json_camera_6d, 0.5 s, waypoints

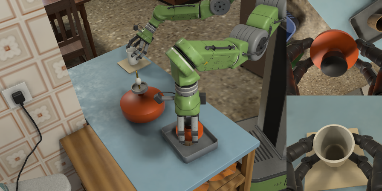R -56 -223 1628, -58 80 18, -46 -50 73, 48, tips 19 -32 146, 18 32 146, -18 32 146, -18 -32 146. L 136 100 893, 14 77 63, 16 -64 75, 65, tips 19 41 146, 18 -41 147, -18 -41 146, -18 41 147. Base. Camera 900, -14 -77 -62
{"right": {"position": [-0.056, -0.223, 1.628], "rotation": [-0.674, -0.336, -0.657, -0.462, -0.503, 0.731], "gripper": 0.048, "thumb": [0.019, -0.032, 0.146], "index": [0.018, 0.032, 0.146], "middle": [-0.018, 0.032, 0.146], "ring": [-0.018, -0.032, 0.146]}, "left": {"position": [0.136, 0.100, 0.893], "rotation": [-0.977, 0.010, 0.213, 0.157, -0.642, 0.750], "gripper": 0.065, "thumb": [0.019, 0.041, 0.146], "index": [0.018, -0.041, 0.147], "middle": [-0.018, -0.041, 0.146], "ring": [-0.018, 0.041, 0.147]}, "base": [0.000, 0.000, 0.000]}

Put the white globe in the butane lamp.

{"right": {"position": [-0.059, -0.247, 1.525], "rotation": [-0.660, -0.319, -0.680, -0.502, -0.487, 0.715], "gripper": 0.033, "thumb": [0.019, -0.024, 0.145], "index": [0.018, 0.019, 0.144], "middle": [-0.018, 0.018, 0.144], "ring": [-0.018, -0.018, 0.143]}, "left": {"position": [0.137, 0.099, 0.892], "rotation": [-0.977, 0.010, 0.213, 0.157, -0.642, 0.750], "gripper": 0.051, "thumb": [0.019, 0.030, 0.145], "index": [0.020, -0.025, 0.145], "middle": [-0.016, -0.025, 0.144], "ring": [-0.016, 0.025, 0.145]}, "base": [0.000, 0.000, 0.000]}
